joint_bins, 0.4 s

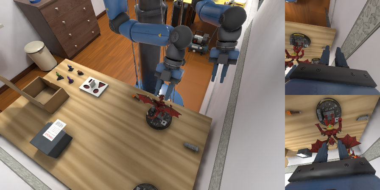R joints -31 -5 111 -29 -98 72, 432 -127 211, 34 -35 -87, 73 68 1, 35. L joints -15 -12 122 0 -85 -29, 435 121 224, 41 -11 -91, 65 74 20, 22. Torso joints 830. Base. Camera 726 -276 687, -55 13 -83, 28 96 -4

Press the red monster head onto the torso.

127 128 122 127 133 131 1 128 128 128 128 128 128 59 128 128 128 128
